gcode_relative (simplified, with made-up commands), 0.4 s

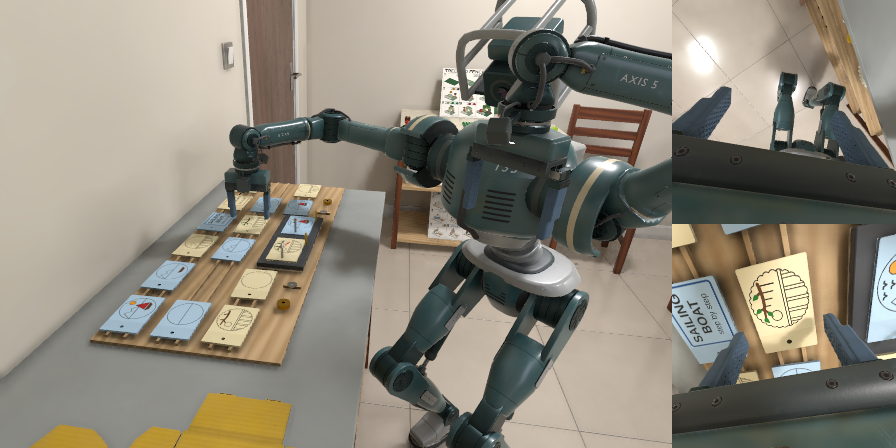R 419 -492 58, 1 1 -100, -73 69 0, 84. L 357 215 309, 0 0 -100, 0 -100 0, 110. Base. Camera 889 527 560, -54 -72 -43, -81 59 2

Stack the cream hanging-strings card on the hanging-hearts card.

T1 G91 G1 X0.5 Y0.1 Z-24.3
